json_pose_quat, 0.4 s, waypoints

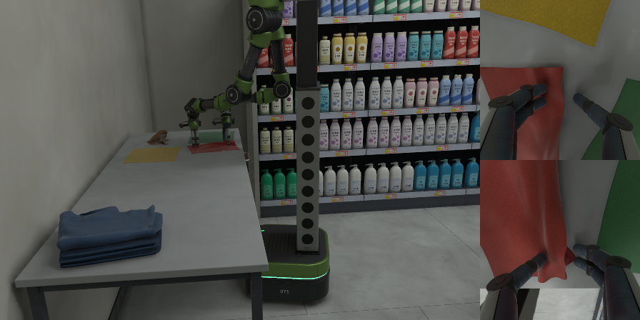R 347 -149 823, 1 -3 -100, 32 -95 3, 40, tips 0 -29 145, 12 28 147, -12 28 147. L 525 -88 823, -2 5 -100, 32 -95 -5, 40, tips 0 29 145, 12 -28 146, -12 -28 146. Base. Camera -115 2217 1452, 16 -94 -30, -99 -15 -4
{"right": {"position": [0.347, -0.149, 0.823], "rotation": [0.014, 0.986, 0.163, 0.003], "gripper": 0.040, "thumb": [0.000, -0.029, 0.145], "index": [0.012, 0.028, 0.147], "middle": [-0.012, 0.028, 0.147]}, "left": {"position": [0.525, -0.088, 0.823], "rotation": [0.025, -0.986, -0.164, 0.004], "gripper": 0.040, "thumb": [0.000, 0.029, 0.145], "index": [0.012, -0.028, 0.146], "middle": [-0.012, -0.028, 0.146]}, "base": [0.000, 0.000, 0.000]}

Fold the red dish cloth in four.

{"right": {"position": [0.347, -0.149, 0.820]}, "left": {"position": [0.525, -0.087, 0.814], "index": [0.012, -0.028, 0.147], "middle": [-0.012, -0.028, 0.147]}}
